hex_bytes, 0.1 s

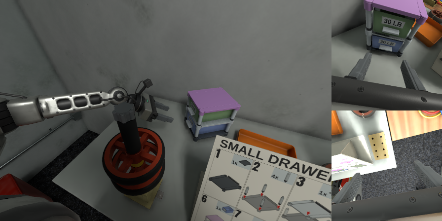R 563 166 -51, 0 100 0, 91 0 -41, 110. L 9 363 412, 83 53 18, 21 0 -98, 62. Base. Head 24 40. Camera 485, 0 64 77, 100 0 0

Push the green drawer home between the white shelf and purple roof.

done
